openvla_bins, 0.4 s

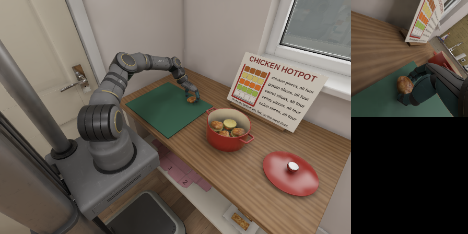R 92 -102 1010, 4 74 67, 84 34 -42, 38, tips 13 14 104, 17 66 105, 3 64 105. Base. Camera 625, -4 -74 -67

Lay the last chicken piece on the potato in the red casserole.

127 123 123 128 128 128 74 128 128 128 128 127 128 128 128 128 128 128 128
